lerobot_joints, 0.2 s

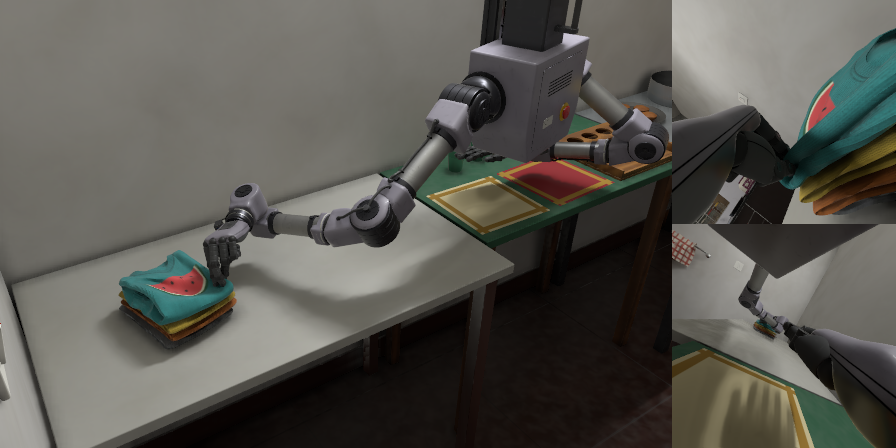R joints -61 14 141 -96 60 96, 108 -39 862, 9 60 -80, 36 72 59, 29, tips 55 104 74, 30 143 97, 5 154 102, -20 144 98, -44 122 85. L joints -2 58 75 -16 -104 84, 257 807 898, -51 48 -72, 14 -78 -62, 0, tips 14 -37 125, 21 -52 126, 5 -49 127, -12 -43 56, -28 -40 51. Torso joints 349. Base. Camera -676 1438 1703, 58 -63 -52, -74 -67 -2
{"right_j1.pos": -60.6, "right_j2.pos": 13.6, "right_j3.pos": 140.7, "right_j4.pos": -96.4, "right_j5.pos": 59.9, "right_j6.pos": 96.3, "right_grip.pos": 31, "right_thumb_x.pos": 55.3, "right_thumb_y.pos": 103.9, "right_thumb_z.pos": 74.0, "right_index_x.pos": 30.2, "right_index_y.pos": 142.8, "right_index_z.pos": 97.4, "right_middle_x.pos": 5.0, "right_middle_y.pos": 153.7, "right_middle_z.pos": 102.2, "right_ring_x.pos": -20.1, "right_ring_y.pos": 144.4, "right_ring_z.pos": 97.9, "right_little_x.pos": -44.3, "right_little_y.pos": 122.0, "right_little_z.pos": 85.4, "left_j1.pos": -2.3, "left_j2.pos": 58.1, "left_j3.pos": 74.8, "left_j4.pos": -15.6, "left_j5.pos": -104.3, "left_j6.pos": 84.1, "left_grip.pos": 0, "left_thumb_x.pos": 14.5, "left_thumb_y.pos": -36.9, "left_thumb_z.pos": 125.2, "left_index_x.pos": 20.8, "left_index_y.pos": -52.3, "left_index_z.pos": 126.2, "left_middle_x.pos": 5.0, "left_middle_y.pos": -49.3, "left_middle_z.pos": 126.5, "left_ring_x.pos": -11.8, "left_ring_y.pos": -43.0, "left_ring_z.pos": 55.7, "left_little_x.pos": -27.7, "left_little_y.pos": -39.8, "left_little_z.pos": 50.7, "t1.pos": 348.6, "forward.pos": 0.0, "left.pos": 0.0, "turn_left.pos": 0.0}

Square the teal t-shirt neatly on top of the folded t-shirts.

{"right_j1.pos": -60.6, "right_j2.pos": 13.6, "right_j3.pos": 140.7, "right_j4.pos": -96.4, "right_j5.pos": 59.9, "right_j6.pos": 96.3, "right_grip.pos": 30, "right_thumb_x.pos": 55.3, "right_thumb_y.pos": 103.8, "right_thumb_z.pos": 74.1, "right_index_x.pos": 30.2, "right_index_y.pos": 142.6, "right_index_z.pos": 97.6, "right_middle_x.pos": 5.0, "right_middle_y.pos": 153.4, "right_middle_z.pos": 102.4, "right_ring_x.pos": -20.1, "right_ring_y.pos": 143.7, "right_ring_z.pos": 97.9, "right_little_x.pos": -44.3, "right_little_y.pos": 122.0, "right_little_z.pos": 85.4, "left_j1.pos": -3.9, "left_j2.pos": 59.1, "left_j3.pos": 76.0, "left_j4.pos": -14.0, "left_j5.pos": -104.8, "left_j6.pos": 85.1, "left_grip.pos": 0, "left_thumb_x.pos": 20.6, "left_thumb_y.pos": -80.7, "left_thumb_z.pos": 101.2, "left_index_x.pos": 18.8, "left_index_y.pos": -27.2, "left_index_z.pos": 114.2, "left_middle_x.pos": 5.0, "left_middle_y.pos": -27.4, "left_middle_z.pos": 111.6, "left_ring_x.pos": -11.6, "left_ring_y.pos": -43.1, "left_ring_z.pos": 55.8, "left_little_x.pos": -27.5, "left_little_y.pos": -39.9, "left_little_z.pos": 50.6, "t1.pos": 348.6, "forward.pos": 0.0, "left.pos": 0.0, "turn_left.pos": 0.0}
